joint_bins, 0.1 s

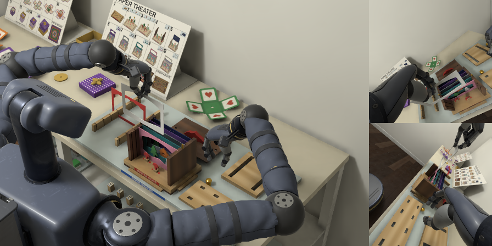R joints 97 51 -92 95 119 -65 -43, 528 -160 993, 0 0 -100, 13 99 0, 28, tips 15 25 125, 24 68 126, 6 68 125, -10 40 66, -22 39 59. L joints 100 39 -72 113 69 -92 64, 528 108 1117, 7 -1 -100, -99 12 -7, 0, tips 15 -40 124, 23 -53 125, 5 -52 125, -10 -43 56, -22 -41 51. Torso joints 644. Base. Camera -488 -757 2066, 64 45 -62, 57 -82 -1

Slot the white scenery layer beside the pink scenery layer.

128 128 128 128 128 128 128 76 128 128 128 128 128 128 128 128 128 128 128 128 128 128 128 126 123 126 129 125 127 134 0 128 128 128 128 128 128 128 128 128 128 128 128 128 128 128 128 128 128 128
